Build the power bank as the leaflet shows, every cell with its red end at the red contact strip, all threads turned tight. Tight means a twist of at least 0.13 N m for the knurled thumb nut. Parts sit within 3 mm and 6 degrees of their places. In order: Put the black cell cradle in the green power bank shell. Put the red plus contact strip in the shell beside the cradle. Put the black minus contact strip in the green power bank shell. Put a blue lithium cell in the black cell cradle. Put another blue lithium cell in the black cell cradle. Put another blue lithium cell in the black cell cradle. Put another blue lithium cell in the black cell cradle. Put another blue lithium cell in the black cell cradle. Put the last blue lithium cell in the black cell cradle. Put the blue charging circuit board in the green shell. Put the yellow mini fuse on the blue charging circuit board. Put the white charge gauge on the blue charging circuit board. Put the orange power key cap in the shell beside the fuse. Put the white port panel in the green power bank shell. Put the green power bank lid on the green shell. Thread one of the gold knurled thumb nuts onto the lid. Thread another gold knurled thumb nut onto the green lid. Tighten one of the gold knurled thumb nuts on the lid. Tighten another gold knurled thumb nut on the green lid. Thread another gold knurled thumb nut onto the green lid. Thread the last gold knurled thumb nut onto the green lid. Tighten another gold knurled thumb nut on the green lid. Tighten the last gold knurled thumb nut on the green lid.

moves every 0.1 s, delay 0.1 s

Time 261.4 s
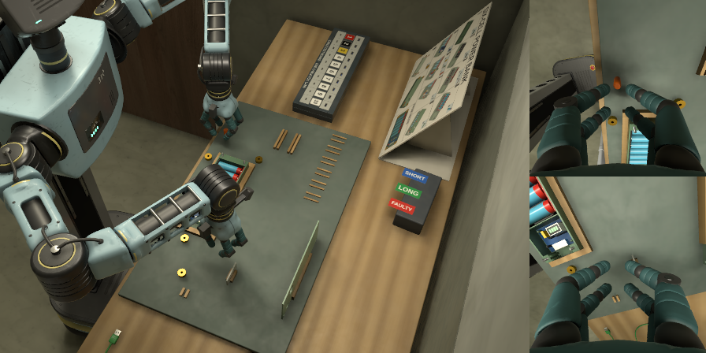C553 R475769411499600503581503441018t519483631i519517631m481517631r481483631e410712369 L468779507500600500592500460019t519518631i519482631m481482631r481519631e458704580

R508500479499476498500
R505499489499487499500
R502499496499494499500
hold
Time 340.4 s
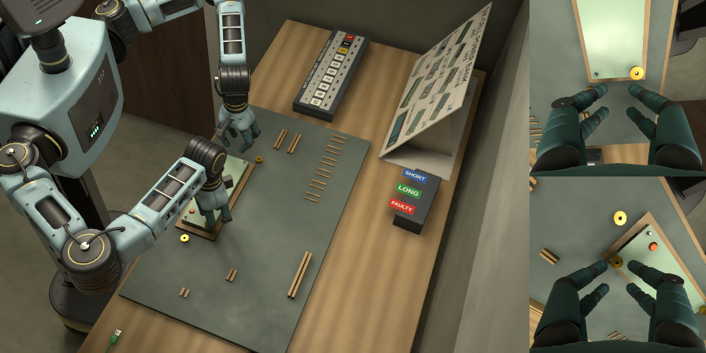C553 R465775437500600500438500578025t518479631i519521631m481520631r481479631e419718375 L485775493499600501405499532026t518521631i519479631m481479631r481521631e466707566

R485499503500442500500 L527517504499481499500e503505495
R484499503500442500500 L516520502499488499500
R483500501500442500500 L507516501
R483500499500441500500e493497495
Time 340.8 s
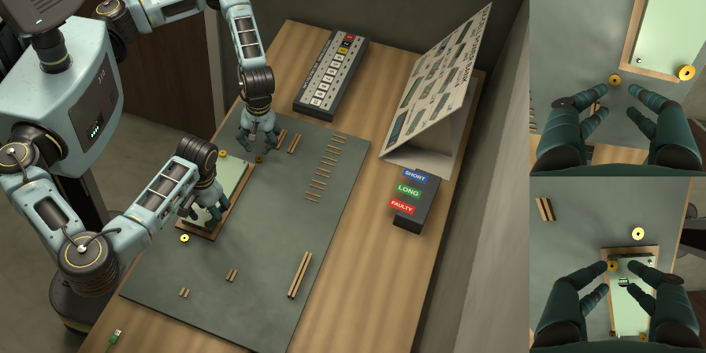C553 R460774437500600500404500526025t518479631i519521631m481521631r481479631e417718373 L493780494499600500401499515026t518521631i519479631m481479631r481521631e467709564

R483500496500441500500
R483499495500441500500
R484499494500442500500
R485500493500441500500
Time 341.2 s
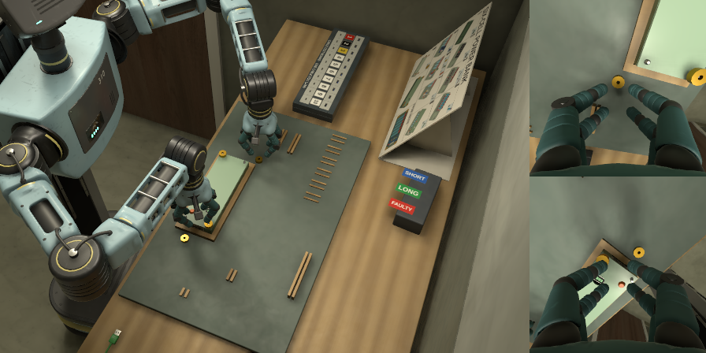C553 R454774436500600500411500455025t518479631i519521631m481521631r481479631e414718371 L493781494500600500401500514026t518521631i519479631m481479631r481521631e467710564

R486500491500441500500
R487501490500441500500
R489502489500442500500e487500492
R490504488500442500500e487500493
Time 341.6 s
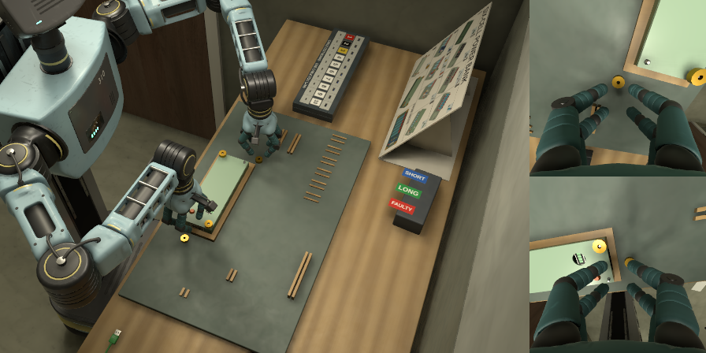C553 R449775432500600501473501404025t518479631i519521631m481521631r481479631e409719367 L493781494500600500401500514026t518521631i519479631m481479631r481521631e467710564

R492506488500441500500e488501493
R493507489500441500500e489502494
R496506489499441500500e490502495
R497506490499441500500e491502496
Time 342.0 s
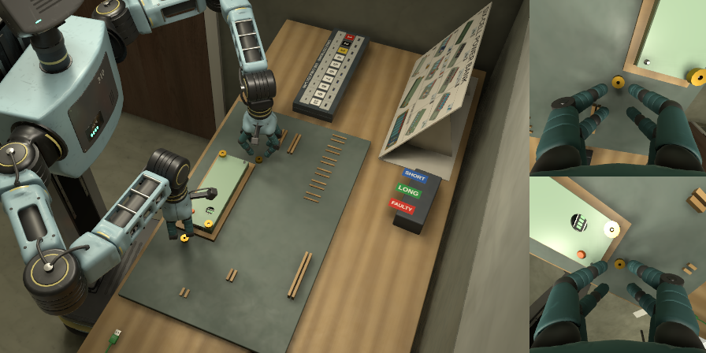C553 R447777429500600501536501407025t518479631i519521631m481521631r481479631e404719365 L493782494500600500401500514026t518521631i519479631m481479631r481521631e467710564

R499506491500441500500e493502497
R499507492500443500500e494501497
R500507494500450500500
R500506496500459500500
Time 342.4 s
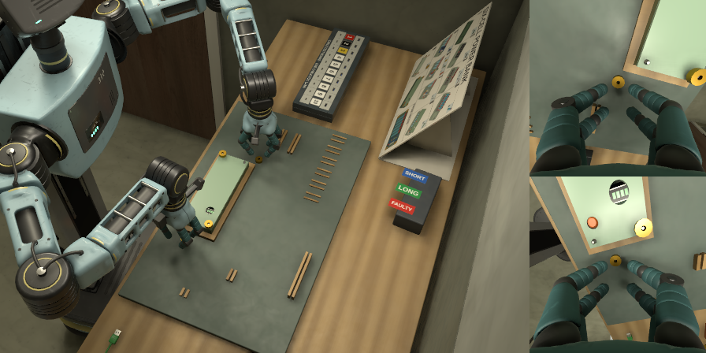C553 R447779425500600500588500453025t518479631i519521631m481521631r481479631e401720364 L493781494500600500401500514026t518521631i519479631m481479631r481521631e467710564

R501504498500473500500
R500503499500484500500
hold
hold
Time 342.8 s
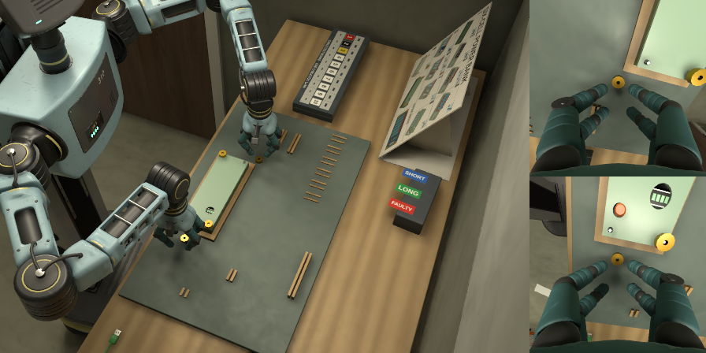C553 R447781424500600500599500484025t518479631i519521631m481521631r481479631e401720364 L493781494500600500401500514026t518521631i519479631m481479631r481521631e467710564

hold
hold
R498500500500505500500 L498507500501498500500
R497502500500510499500 L498514499501496500500
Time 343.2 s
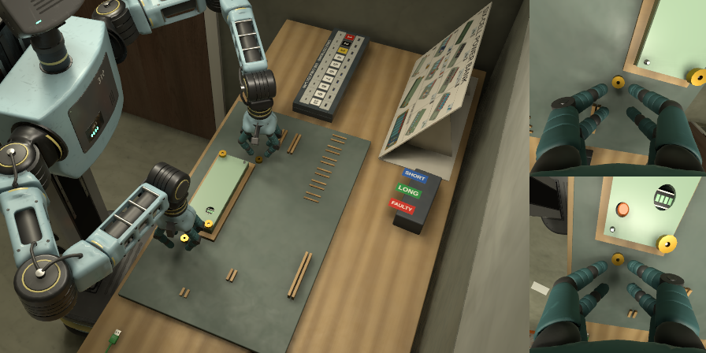C553 R447781424500600500599500484025t518479631i519521631m481521631r481479631e401720364 L493782494500600500401500514026t518521631i519479631m481479631r481521631e467710564

R497508500500510499500 L498516499
R498513500 L498514500500498500500
R499515501500502500500
R499513501 L499504501
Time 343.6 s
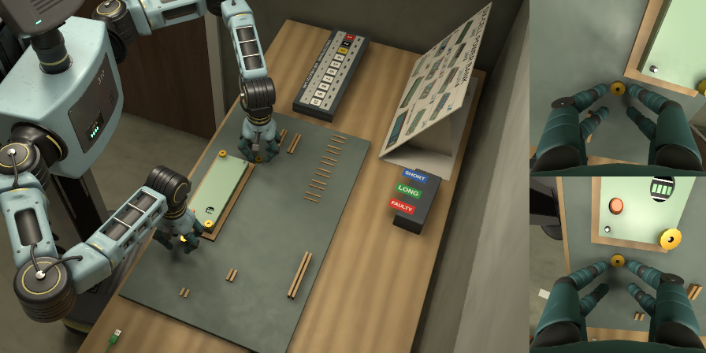C553 R447785424500600500597500475025t518479631i519521631m481521631r481479631e401722363 L493787494500600501401500510026t518521631i519479631m481479631r481521631e468712563

R499508501
hold
hold
hold
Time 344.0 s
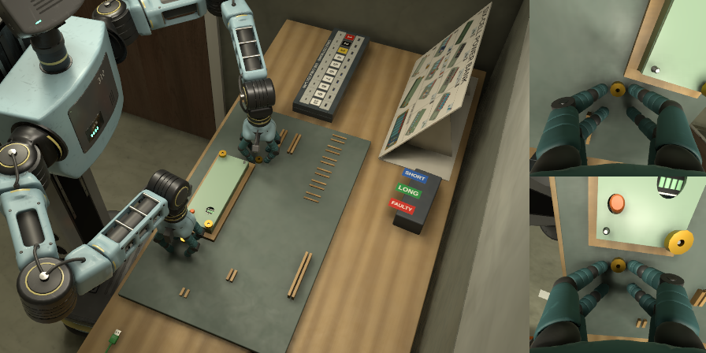C553 R447787424500600500597500475025t518479631i519521631m481521631r481479631e401723364 L493787494500600501401500510026t518521631i519479631m481479631r481521631e468712563

Rt500505500i500495500m500495500r500505500 Lt500495500i500505500m500504500r500495500
hold
Rt500505500i500495500m500495500 Lt500495500m500504500
Rt500502500i500498500m500498500 Lt500496500i500505500m500504500r500496500
Rt500504498i500494498m500495498r500505498 Lt500498499i500504499r500497499
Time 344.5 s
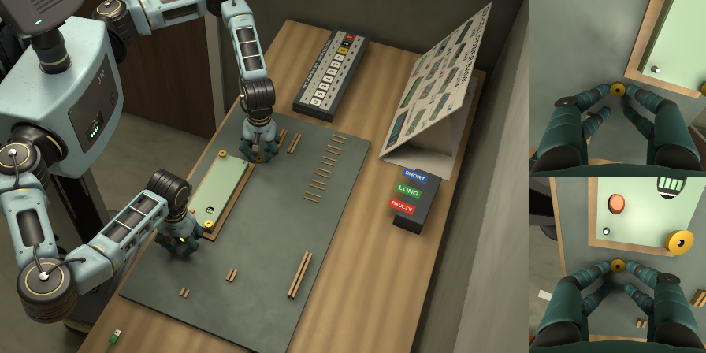C553 R447787424500600500597500475017t518484631i519517631m481516631r481484631e401723364 L493787494500600501401500510017t518516631i519483631m481484631r481516631e468712563

Rt500508497i500487495m500489496r500511496 Lt500495498i500510497m500508497r500492497
Rt500510496i500483493m500486494r500514494 Lt500491496i500516493m500513494r500487494
Lt500490496i500516493m500512494r500487494
R499499500t500511496i500484494m500493497r500507497 L499498500500499500500t500490496i500516493m500509496
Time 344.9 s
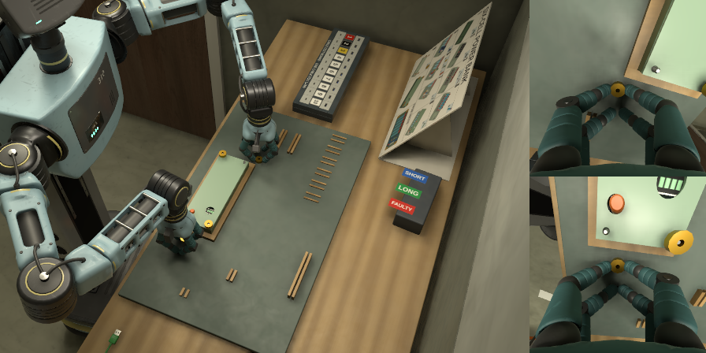C553 R447787424500600500597500475014t518485630i519515631m481506627r481494627e401723364 L493788494500600501401500510014t518515630i519485630m481493627r481506627e468712563

R500493501499498500500 L499490500500498500500i500515494m500506498r500494498
R501486502499493500500 L498481500500495500500
R503475505500484500500 L496471500500487499500
R505468508500474500500 L494466500500477499500
